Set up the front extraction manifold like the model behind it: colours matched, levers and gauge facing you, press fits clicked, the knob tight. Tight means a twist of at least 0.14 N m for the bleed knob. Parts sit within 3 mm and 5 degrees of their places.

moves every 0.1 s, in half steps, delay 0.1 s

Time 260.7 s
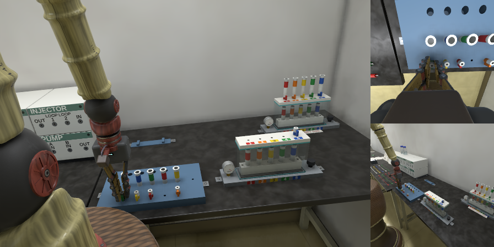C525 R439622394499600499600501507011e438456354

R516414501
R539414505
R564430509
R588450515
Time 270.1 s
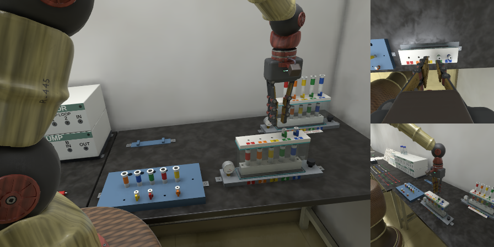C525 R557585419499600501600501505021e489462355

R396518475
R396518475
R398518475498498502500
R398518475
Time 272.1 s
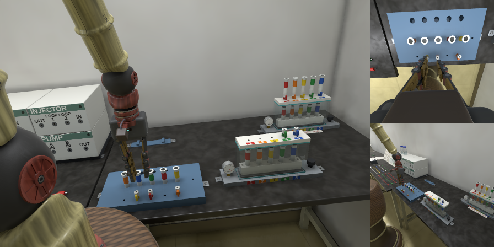C525 R451610395501600499600499507026e443450346

R491538497
R500522500
R502508500
hold
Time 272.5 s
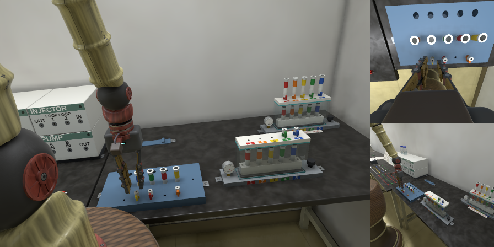C525 R449617395500600499600500506025e443453351

hold
hold
R500498498
hold
R502500498
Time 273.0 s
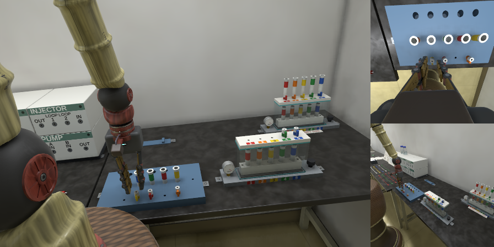C525 R449618394500600499600500506025e443453351

hold
hold
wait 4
R500506500
R500516500
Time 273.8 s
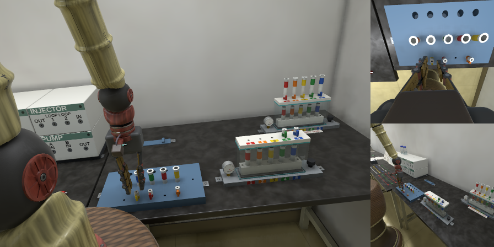C525 R449618395500600499600500506025e444454352

R500526498
R500528500
R500522498
R500512498502500502500
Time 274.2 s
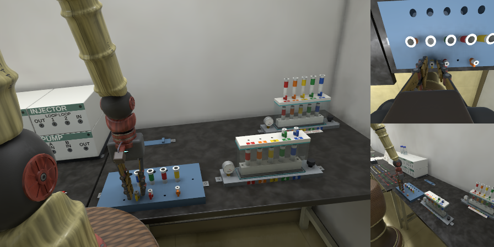C525 R449625395500600499600500506025e444458357

hold
hold
R500498498
R500498498500500500474
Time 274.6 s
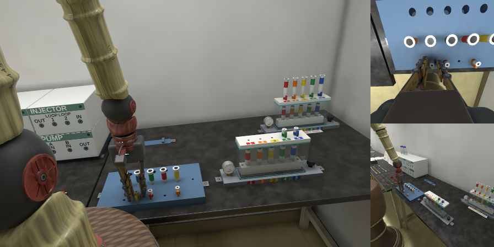C525 R449625395499600500600501506025e445458357

hold
hold
hold
hold
hold
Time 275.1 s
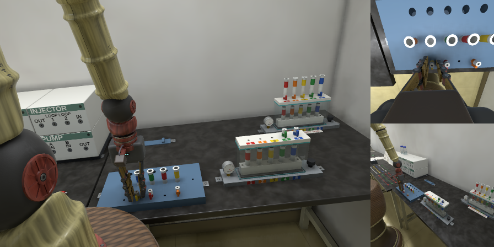C525 R449625395499600499600501506016e445458357

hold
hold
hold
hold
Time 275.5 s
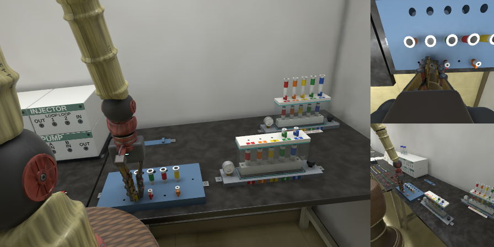C525 R449625395499600499600501506011e445458357

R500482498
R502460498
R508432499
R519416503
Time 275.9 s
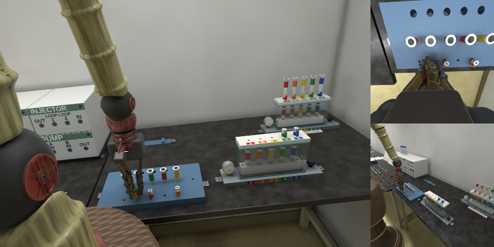C525 R449620395499600500600501506012e444453350

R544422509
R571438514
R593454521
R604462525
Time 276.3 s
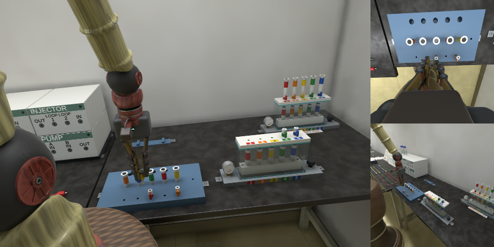C525 R460605397498600500600502506012e448447342

R605466523
R605466521499500496500
R605466521
R605464523
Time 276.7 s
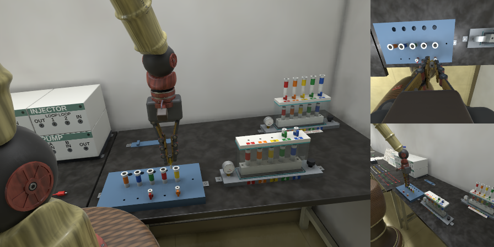C525 R483598403498600500600502506011e456447343

R603466523
R603466521
R603466521
R603464521
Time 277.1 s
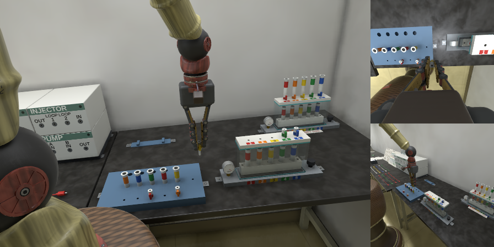C525 R505591408498600500600502506011e465449346

R603466521
R603466521
R603466521
R601464521
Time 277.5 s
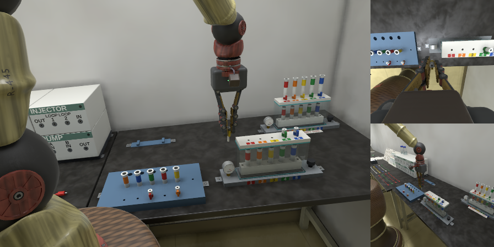C525 R528584414498600499600502506011e475453350

R601466521
R597470520
R584490516
R569510513
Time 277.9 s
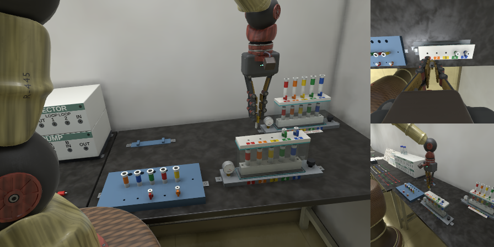C525 R549578419498600499600502506011e486459354

R544532509
R523544504
R506540499
R500524498
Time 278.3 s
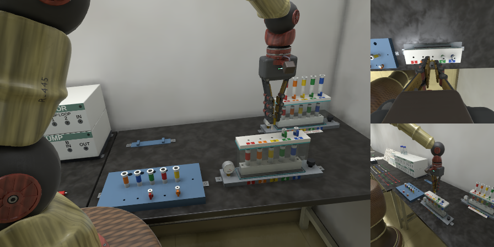C525 R558586421498600499600502506011e492465358

R497508496
hold
hold
hold
